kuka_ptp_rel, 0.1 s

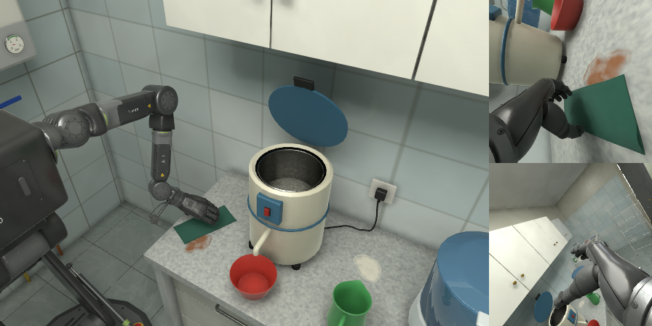R joints 113 54 -28 128 -96 74 -54, 269 -107 1471, 24 97 -10, 95 -21 22, 96, tips 15 -12 123, 21 106 124, 4 106 125, -13 107 122, -28 104 102. L joints 27 82 -102 109 -29 -61 105, 203 520 654, -1 50 -86, -100 -8 -3, 70, tips 15 -4 124, 21 -90 125, 4 -90 125, -12 -91 122, -28 -92 108. Torso joints 282. Camera 874 -232 1711, -42 66 -62, 85 53 -2

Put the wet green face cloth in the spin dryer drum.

L: PTP_REL {A1 -0.06, A2 -0.15, A3 0.00, A4 -0.17, A5 -0.04, A6 -0.02, A7 0.08}
L: GRIP(70.6)
